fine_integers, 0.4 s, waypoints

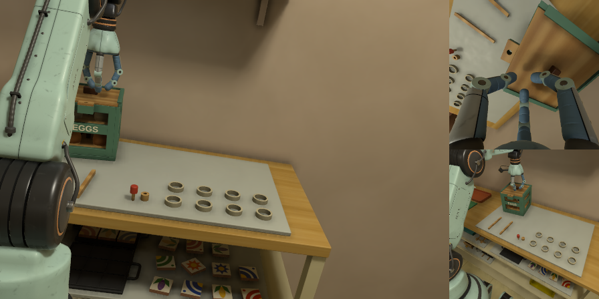R 559 27 218, -2 0 -100, 100 9 -2, 28, tips 0 -23 146, 19 11 146, -19 11 146. Base. Camera -518 -192 488, 93 -13 -35, -7 -98 18
55945,2712,21797,-21110,-23035,143,2840,0,-2288,14629,1861,1069,14594,-1908,1144,14603,0,0,0

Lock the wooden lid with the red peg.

44170,-4277,16149,-21295,-23028,44,2963,0,-2182,14624,1959,1170,14593,-1970,1175,14589,10,-5,-2
